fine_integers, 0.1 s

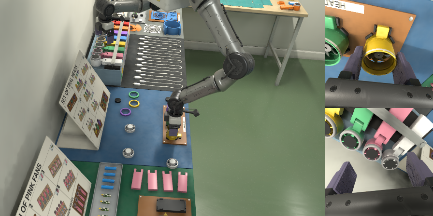R 150 -261 247, 0 -7 -100, -7 99 -7, 94. L 151 357 56, 0 0 -100, 63 78 0, 55. Base. Camera 1015 1210 1182, -52 -57 -64, -78 62 9
15023,-26125,24708,-1104,31364,-1166,9400,15105,35718,5557,-10521,-29575,-10,5542,0,0,0

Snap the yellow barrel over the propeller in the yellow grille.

15013,-26118,24708,-1105,31365,-1162,9400,15120,35726,4846,-10501,-29580,-27,4563,4,3,0
